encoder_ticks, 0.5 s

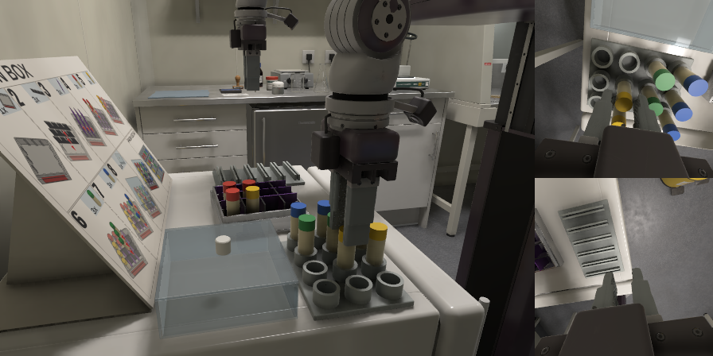R joints 3 35 35 87 0 22 -3, 451 -210 202, 0 0 -100, 1 -100 0, 22. L joints 11 55 36 83 -1 6 -9, 409 255 78, 0 0 -100, 1 -100 0, 31. Torso joints 881. Base. Camera 577 602 276, -18 -92 -34, -98 20 0
2083,2451,2451,3037,2045,2298,2012,22,2169,2677,2453,2989,2032,2120,1949,31,881,0,0,2048

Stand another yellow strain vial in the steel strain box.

2083,2451,2451,3037,2044,2298,2012,22,2172,2682,2453,2989,2077,2113,1902,17,881,0,0,2048
